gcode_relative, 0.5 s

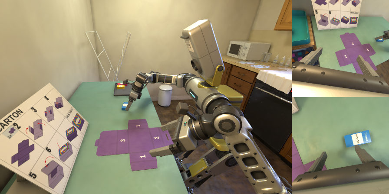R 472 -147 60, 40 -5 -91, -14 -99 0, 89. L 354 330 197, 71 -36 -61, -43 -90 3, 110. Base. Camera 438 681 526, -9 -89 -44, -100 8 3

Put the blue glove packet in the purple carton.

T1 G91 G1 X15.7 Y-60.5 Z-19.5 A-0.5 B-1.0 C0.9 S104.2
